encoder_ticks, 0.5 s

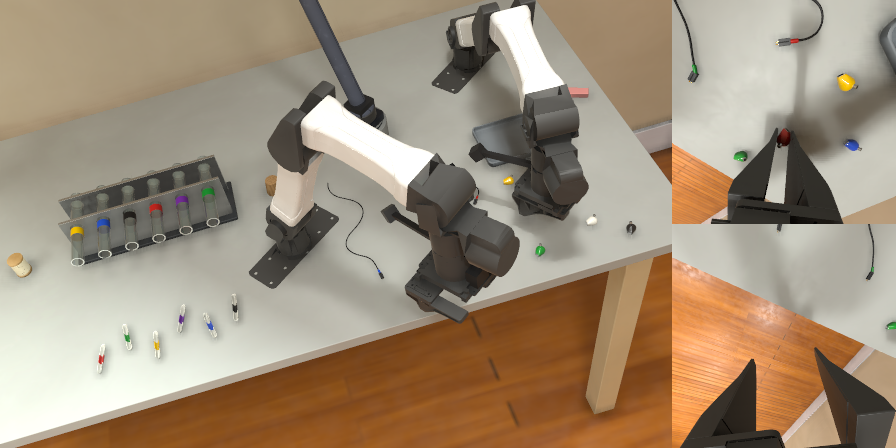R joints 0 21 78 77 90 2, 398 -297 123, 6 0 -100, 2 100 0, 75. L joints 41 56 44 80 91 39, 390 -17 29, 2 1 -100, 3 100 1, 16. Camera 829 -808 1126, -50 40 -77, 76 62 -17
2053,2290,2939,2925,3073,2067,75,2511,2680,2547,2960,3081,2489,16

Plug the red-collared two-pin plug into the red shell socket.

2104,2224,3040,2851,3101,2166,20,2508,2680,2582,2935,3082,2536,31
